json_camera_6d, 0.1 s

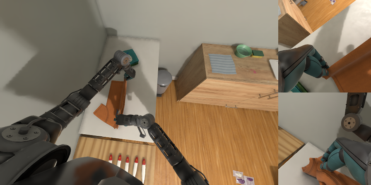R -136 201 705, -44 28 85, -89 -25 -38, 1, tips 14 37 125, 20 52 126, 4 53 126, -13 50 123. L -99 -110 824, -45 28 85, -89 -25 -39, 0, tips 13 -40 125, 22 -51 126, 2 -51 126, -12 -47 122. Base. Camera 834, 0 -36 -93
{"right": {"position": [-0.136, 0.201, 0.705], "rotation": [-0.103, 0.927, -0.360, -0.891, -0.247, -0.381], "gripper": 0.001, "thumb": [0.014, 0.037, 0.125], "index": [0.020, 0.052, 0.126], "middle": [0.004, 0.053, 0.126], "ring": [-0.013, 0.050, 0.123]}, "left": {"position": [-0.099, -0.110, 0.824], "rotation": [-0.103, 0.926, -0.363, -0.888, -0.250, -0.386], "gripper": 0.000, "thumb": [0.013, -0.040, 0.125], "index": [0.022, -0.051, 0.126], "middle": [0.002, -0.051, 0.126], "ring": [-0.012, -0.047, 0.122]}, "base": [0.000, 0.000, 0.000]}

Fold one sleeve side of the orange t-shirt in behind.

{"right": {"position": [-0.124, 0.206, 0.716], "rotation": [-0.103, 0.929, -0.354, -0.879, -0.252, -0.405], "gripper": 0.000, "thumb": [0.019, 0.074, 0.107], "index": [0.019, 0.031, 0.116], "middle": [0.005, 0.042, 0.120], "ring": [-0.012, 0.047, 0.122]}, "left": {"position": [-0.087, -0.104, 0.834], "rotation": [-0.103, 0.928, -0.358, -0.876, -0.255, -0.410], "gripper": 0.000, "thumb": [0.019, -0.076, 0.107], "index": [0.019, -0.030, 0.116], "middle": [0.004, -0.041, 0.120], "ring": [-0.012, -0.048, 0.122]}, "base": [0.000, 0.000, 0.000]}
